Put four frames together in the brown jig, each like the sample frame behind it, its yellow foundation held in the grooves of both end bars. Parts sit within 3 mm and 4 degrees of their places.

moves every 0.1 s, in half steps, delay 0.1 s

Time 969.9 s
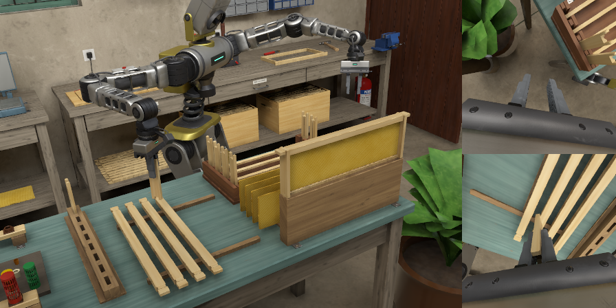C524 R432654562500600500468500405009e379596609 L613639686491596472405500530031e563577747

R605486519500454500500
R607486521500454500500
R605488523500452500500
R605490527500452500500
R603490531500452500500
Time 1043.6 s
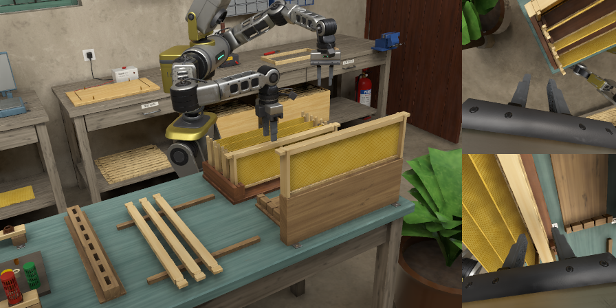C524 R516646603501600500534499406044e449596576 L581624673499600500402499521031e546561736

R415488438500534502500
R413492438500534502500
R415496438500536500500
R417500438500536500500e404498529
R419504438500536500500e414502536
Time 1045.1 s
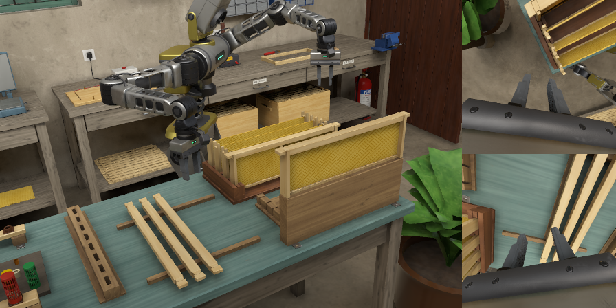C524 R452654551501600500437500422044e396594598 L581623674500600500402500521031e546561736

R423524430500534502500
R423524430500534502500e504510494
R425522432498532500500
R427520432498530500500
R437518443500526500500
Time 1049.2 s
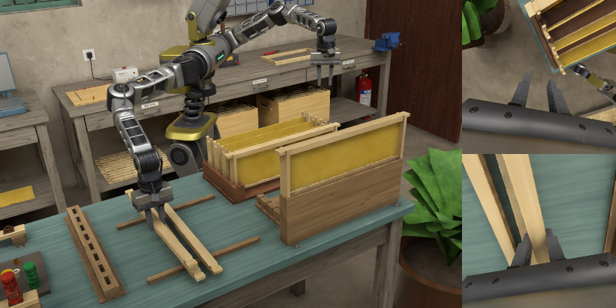C524 R432678535500600499417499445025e399597595 L581624673500600500402499521031e546561736

R563438567502468498500e477484521
R563440567502468498500e483486515
R567442567502468500500e492488508 Le498498500
R569444566500466500500e502492500
R571448568502466500500e502496496
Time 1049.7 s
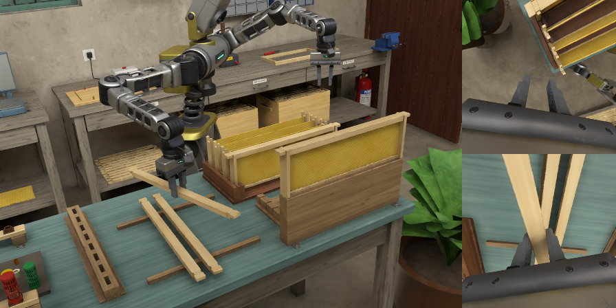C524 R449662553500600499437499422025e395594599 L581624673500600500402499521031e545561736

R571452570502466500500e513498489
R575458568500464498500e519498481
R577464570502464500500e529504471
R579468572502464500500
R579474572500464500500
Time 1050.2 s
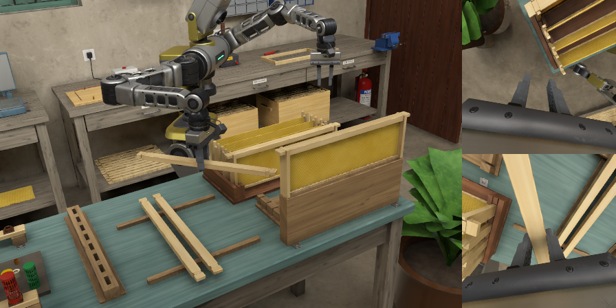C524 R469650571500600499466499406025e401594593 L581623673500600500402500521031e545561736

R581480572500464500500
R580484574502464498500
R580488574502464498500
R578490574500466500500
R580494576500466500500
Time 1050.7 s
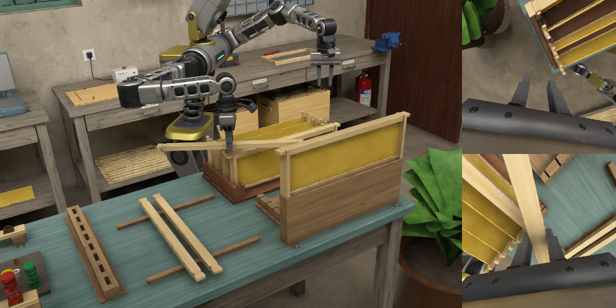C524 R490645591500600500499500400025e421594581 L581624673500600500402500521031e545561736

R580498576500466500500
R580498576500466500500
R580500576502468498500
R580502576502470498500e618502496
R578504576500470500500e620498506
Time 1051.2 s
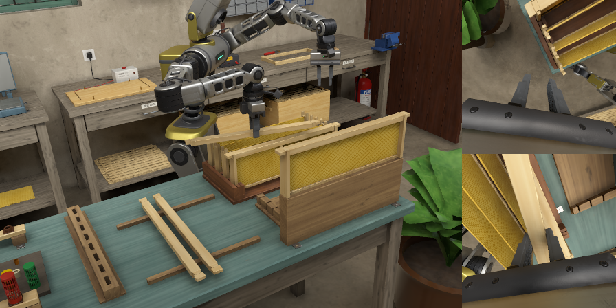C524 R512645612500600500530500405025e453596576 L581624673500600500402500521031e545561736

R576506576500474500500
R569512569500480498500
R546522546500488498500
R521530521
R506520506
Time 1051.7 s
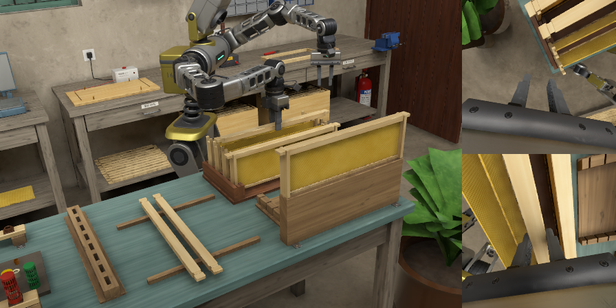C524 R529649629500600499547499412025e475598580 L581624674500600500402500521031e545561736

R500508500
hold
hold
R500502500
R500506500
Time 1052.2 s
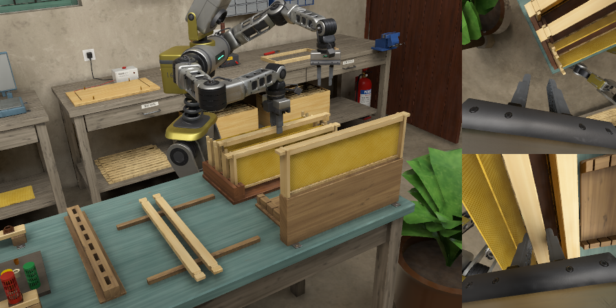C524 R529651629501600500547499412025e475598580 L581624673500600500402500521031e545561736

R500512500
R500514500
R500516500
R500518500
R500518500
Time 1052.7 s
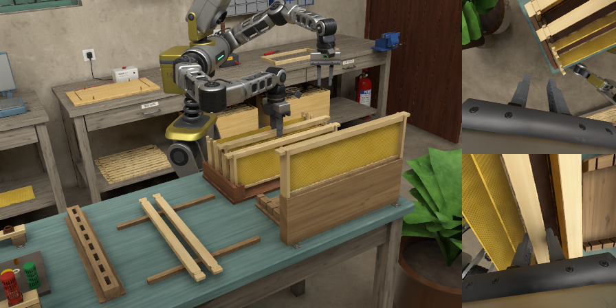C524 R529655629500600500547500412025e475600580 L581624673500600500402499521031e545561736

R500516500
R500510500
hold
hold
R500502500502500500519
hold
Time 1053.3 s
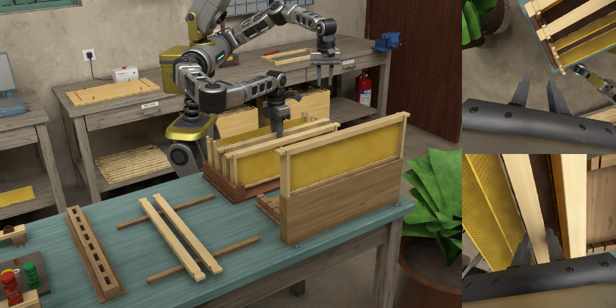C524 R529657629501600500547500412027e475601580 L581624674500600500402500521031e545561736

hold
hold
R500486500
R500464500
R487450487500504500500
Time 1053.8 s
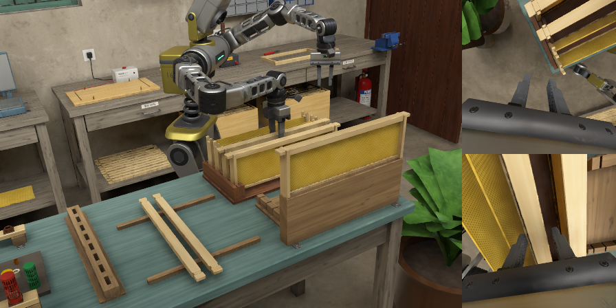C524 R529656629501600501547500412044e475600580 L581624673500600500402499521031e545561736

R462452462498512500500
R443462439500522500500
R433472429500528500500
R430482424500532500500
R430486422500534500500
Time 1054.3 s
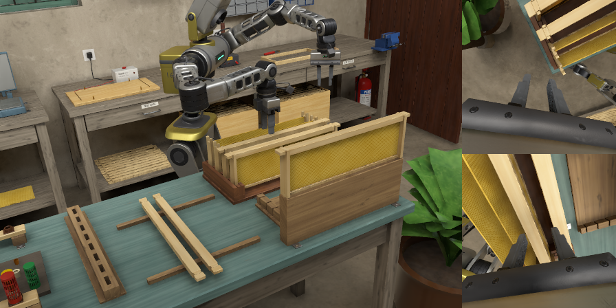C524 R516645616501600500531500405044e452596576 L581624673499600500402499521031e545561736

R430490420500534502500
R430494420500536502500
R432498423500536502500
R432502423500536500500
R434508425500536500500e417498528
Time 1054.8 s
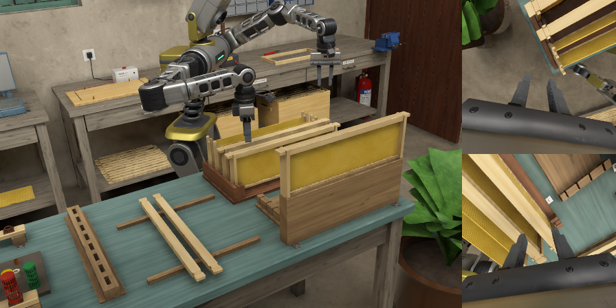C524 R497643594501600500498500400044e424594580 L581624673499600500402499521031e545561736

R434512425500536502500e426502530
R434514427498536502500e436504531
R433516429498536500500
R433518429500536500500
R433520429500536500500
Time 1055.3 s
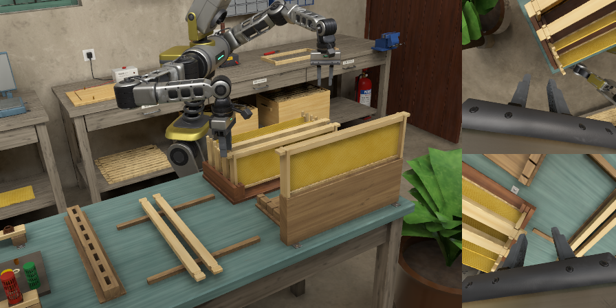C524 R479647574501600500464500407044e407594589 L581624674500600500402499521031e545561736

R431522431500536502500
R429524430500536502500
R429526430498536500500e475502521
R427526428498536500500e479508517
R425526428500536500500
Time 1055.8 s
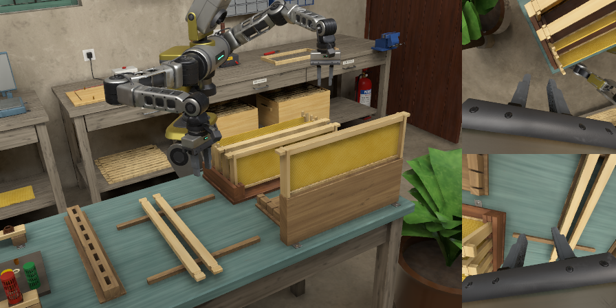C524 R460653555501600500435500424044e399594595 L581624674500600500402499521031e545561736

R425528430500536500500
R425528432498534502500
R427526434498530502500e500506500
R437522445500524500500e504510496
R456516462500518500500
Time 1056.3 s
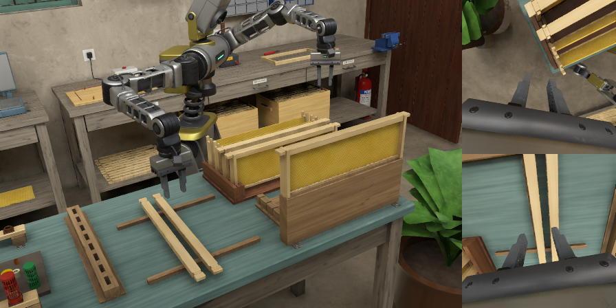C524 R440661537500600500415500448044e399595595 L581624674500600500402499521031e545561736

R475510479498510500500
R490504492
hold
hold
R500526500
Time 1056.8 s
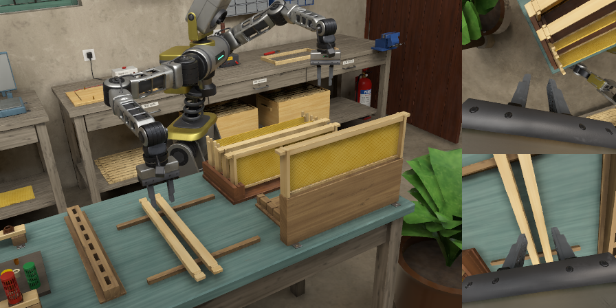C524 R435662533501600500412500453044e399595595 L581624674500600500402500521031e545561736

R500556500
R502578498
R502586498e521518485
R500586500e521520485
R500578500500500500500e525520481
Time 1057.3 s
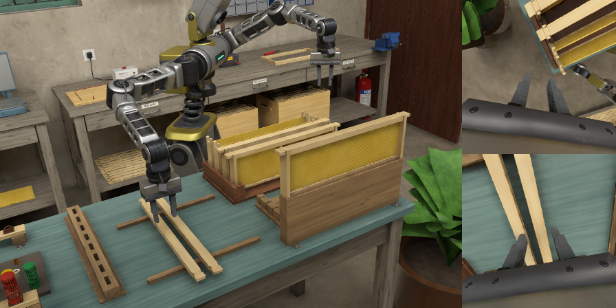C524 R435680532500600500412500453044e404598591 L581623673500600500402500521031e545561736

R500560500
R502538500
R500520500
R498510500
hold
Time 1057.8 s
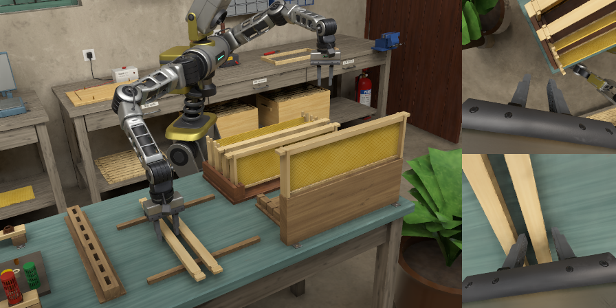C524 R435692532500600500412500453044e408600588 L581624674500600500402500521031e545561736

hold
R502500500500500500460
R500500500500500500460
R500500500500500500460
R500500500500500500490
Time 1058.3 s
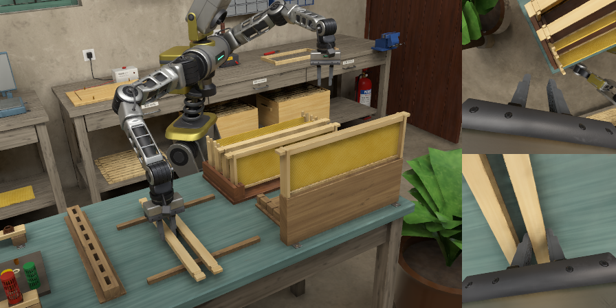C524 R435692532500600500412500453025e408600588 L581624673500600500402500521031e545561736

R500500500500500500490
R500500500500500500490
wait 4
R500474502
R506448508
R519432527500490500500
R536428546500480500500e465484526
R547430560500474500500e465486528
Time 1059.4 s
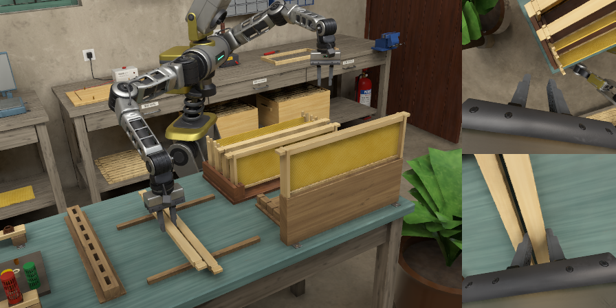C524 R438681536500600499414500448025e401597593 L581624673500600500402499521031e545561736

R553434567500472500500e473488523
R555440571502468500500e481488517 Le498498500
R556444573502468500500e487492513
R556448573502466500500
R558448573502466500500
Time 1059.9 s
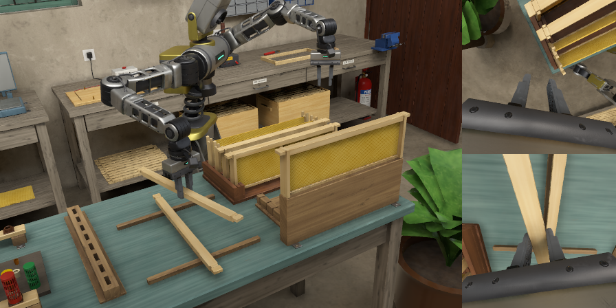C524 R453664555500600499432499427025e396594598 L581624673499600500402499521031e545561736

R560450575502464500500
R562452575500464500500e515502487
R562454573500464498500e519508483
R562456573502464498500
R564460575502464500500
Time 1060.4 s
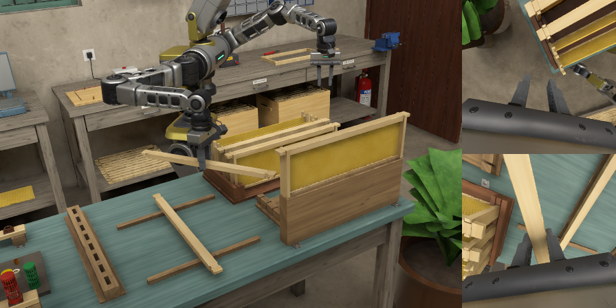C524 R469651575500600499460499408025e400593594 L581624673500600500402499521031e545561736

R566466577502464500500
R566474577500464500500
R566480579500464500500
R568486583502464500500
R568490583502464500500
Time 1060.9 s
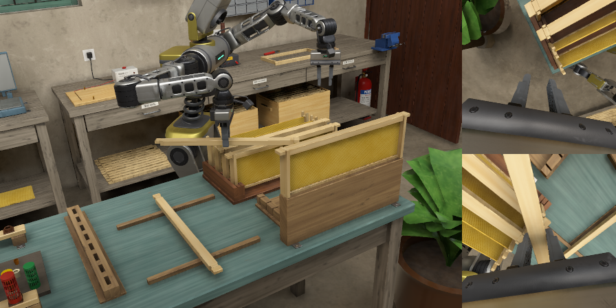C524 R487643596500600499494499400025e419594582 L581624673500600500402500521031e545561736

R568496583500466500500
R566498583500466500500
R566502583500466498500e621502482 Le500500500
R566504585502468498500
R564506585502470500500
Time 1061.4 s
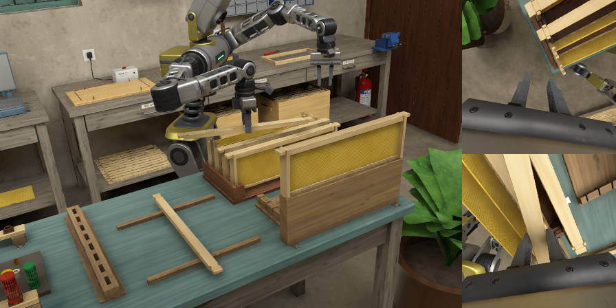C524 R505643619500600499526499403025e451595576 L581624673500600500402500521031e545561736

R564510585500470500500
R562516581500474498500
R556520575502482498500
R538528550502490500500
R517530523
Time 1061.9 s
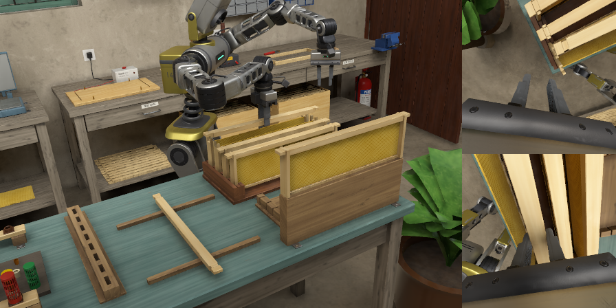C524 R521647640500600500546500411025e480598582 L581624674500600500402500521031e545561736

R504520504500500498500
hold
R498500500
hold
R500500500
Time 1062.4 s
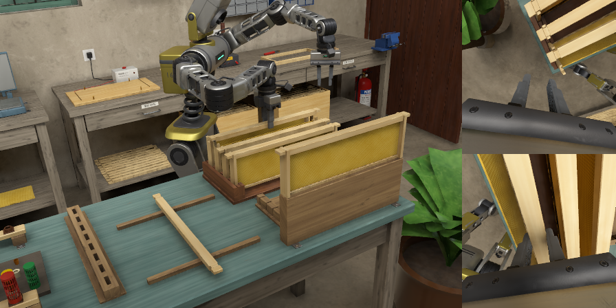C524 R522651642501600500547500412025e480599582 L581624673500600500402500521031e545561736

R500504500
R500508500
R500512500e500498500
R500514500
R500516500
R498518500
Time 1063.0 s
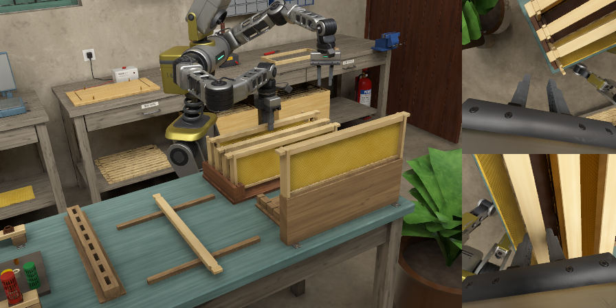C524 R522654642501600500547500412025e480600582 L581624674500600500402499521031e545561736

R500518500
R500516500
R500510500
hold
hold
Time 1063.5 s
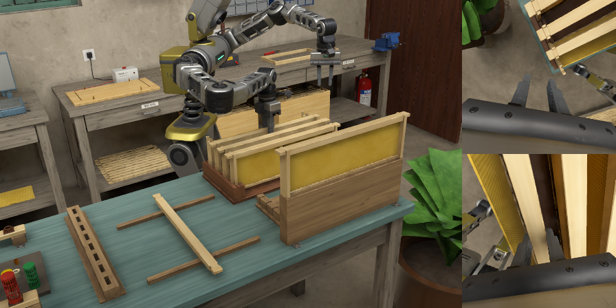C524 R522657642501600500547500412025e480601583 L581624674500600500402500521031e545561736

R500502500500500500519
hold
R500502500
hold
R500496500
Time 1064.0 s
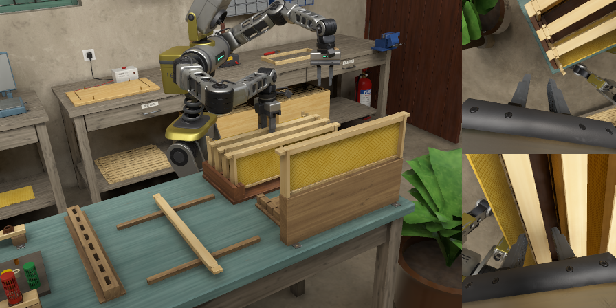C524 R522658642501600500547500412044e480602583 L581624673500600500402500521031e545561736

R500476500
R498454494
R488450467500508500500
R473458437500518500500
R464470414500526500500
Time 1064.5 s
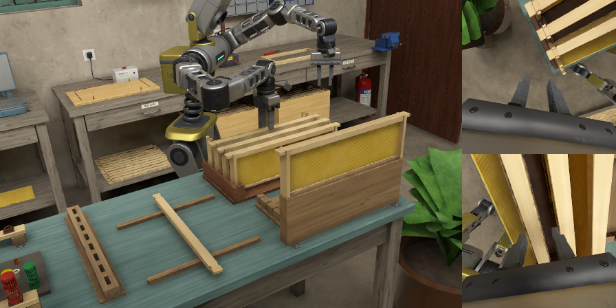C524 R519648635501600500541500409044e473597579 L581624674499600500402499521031e545561736

R459480408500530502500
R455486406500532502500
R453488406500534500500
R451492407500536500500
R450496411500536500500
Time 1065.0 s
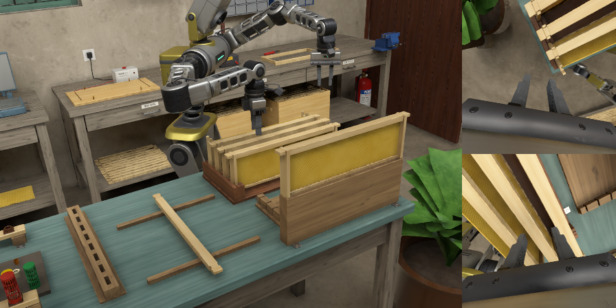C524 R507644610501600501512500401044e443596576 L581624673500600500402499521031e545561736

R450498413498536502500
R448500415498536502500
R446504417500536500500
R444508419500536500500
R444510421498536500500e437500525
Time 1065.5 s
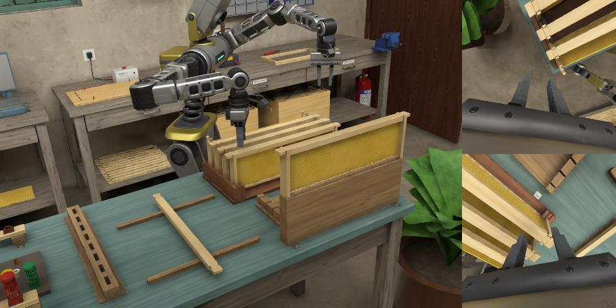C524 R493644587500600500478501403044e420594581 L581624673500600500402499521031e545561736

R444512423498536500500e445502525
R444516425500536500500e453500526
R442520425500536500500e459496524
R440522425500536502500e463500522
R440524425498536500500
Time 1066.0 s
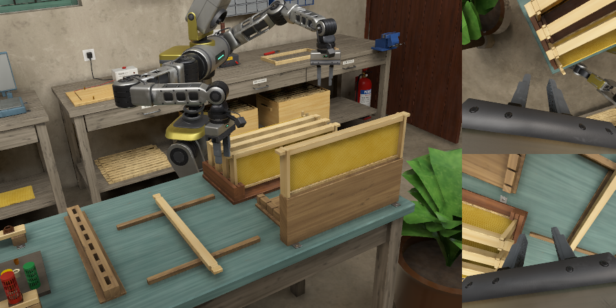C524 R477649566500600500446500416044e408594588 L581624673500600500402500521031e545561736

R438528423498536500500
R438530423500536500500
R438532423500536502500
R440532421498534502500e498506500
R440532423498532500500 Le504506502
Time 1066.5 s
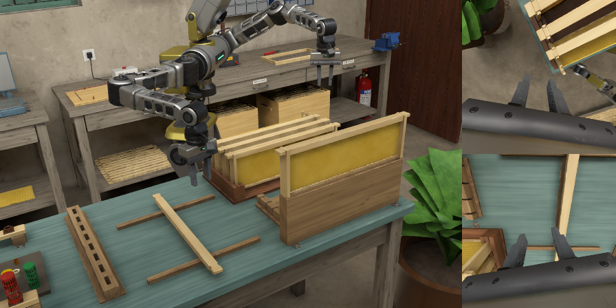C524 R460657545500600500421500438044e404593590 L581623673500600500402500521031e545561736

R444528427500528500500
R457522444500522500500
R474514463498514500500
R487506481
hold
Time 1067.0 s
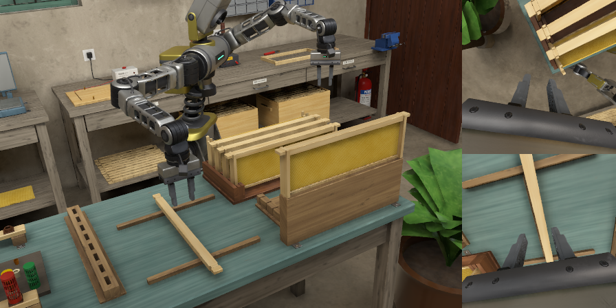C524 R450662532500600500412500453044e407594589 L581624674500600500402500521031e546562736

R500500500500500500500
hold
R500504500
R502526500
R502554500
R502576500
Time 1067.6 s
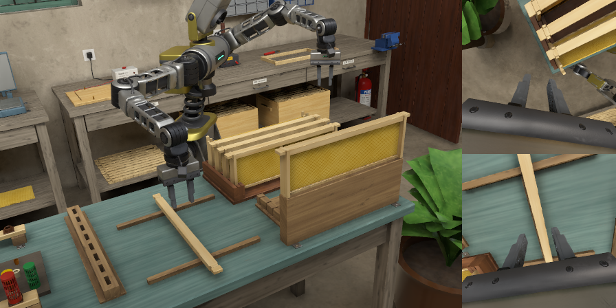C524 R450666532500600500412500453044e408595588 L581624674500600500402500521031e546562736

R500586500
R500586502
R500580500
R500560500
R500538500
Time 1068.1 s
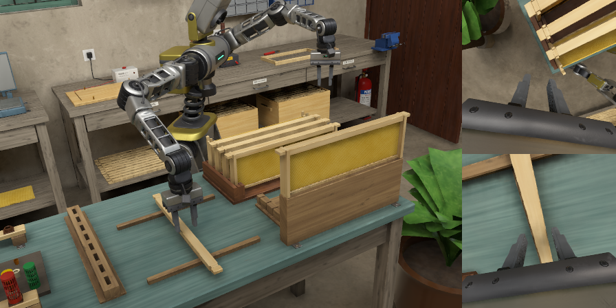C524 R450688532500600500412500453044e416596583 L581624673500600500402500521031e546562736

R500520500
R500510500
hold
hold
R500500500500500500460
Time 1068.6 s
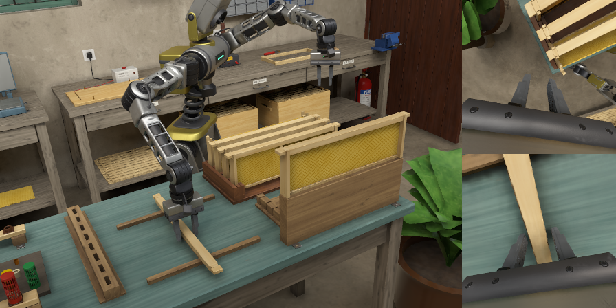C524 R450692532500600500412500453044e418597582 L581624673500600500402500521031e546562736

R500500500500500500460
R500500500500500500473
hold
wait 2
R502474502
R506446508500498500500e465498518
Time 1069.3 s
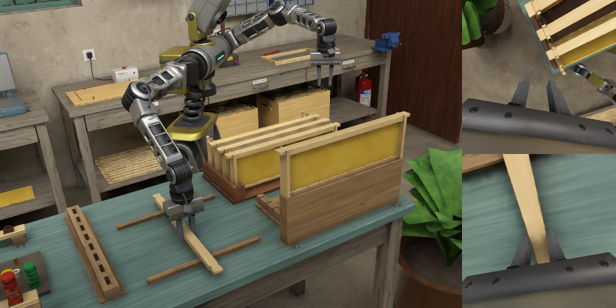C524 R450692532500600500412500453025e417596583 L581624673500600500402499521031e546562736

R516426531500490500500e451496524
R529420552500482500500e448492529
R537420564500476500500
R541424570502470500500
R542428574502468502500
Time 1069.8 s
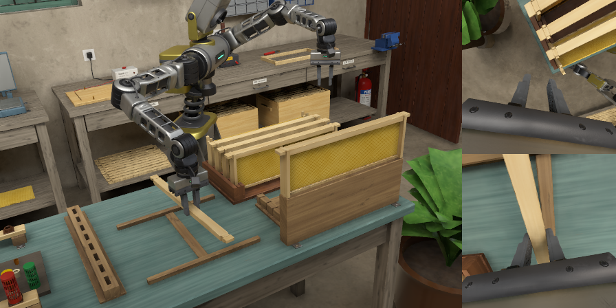C524 R457672544500600499420500440025e405594590 L581624674499600500402499521031e546561736

R544432576502466500500
R548438580502464500500e488500509
R550442583502464500500e498504502
R552446583502464500500e506504494
R554450587502462500500
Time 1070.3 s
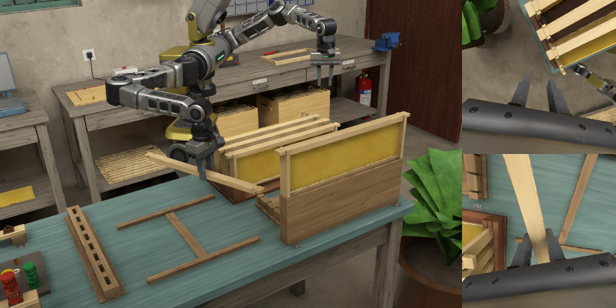C524 R469654565500600499443499418025e403593592 L581624673500600500402500521031e546562736

R558456589502462500500
R558464589502462500500
R558470591500462500500
R557476593500462500500
R559482593502462500500
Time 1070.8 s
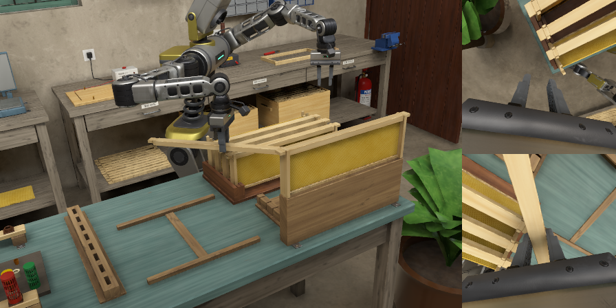C524 R485644589500600499476499403025e414593584 L581624673500600500402500521031e546561736

R559488593502464500500
R559494595502464500500
R557498595502464500500
R557504595500464500500e621504480 Le500500500
R555508597500464498500
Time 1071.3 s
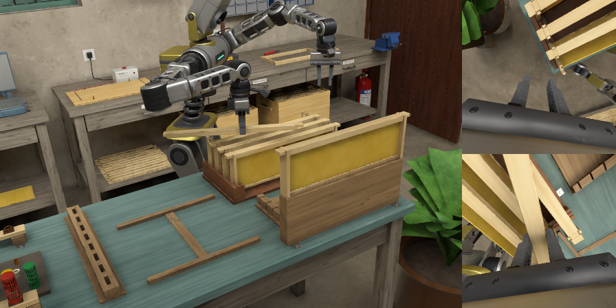C524 R500642615500600500510500400025e443595576 L581624673500600500402500521031e546561736

R555508597500466498500
R553510599502468500500
R551512599502468500500
R549512599500470500500e628504544
R545512600500480500500e621500556
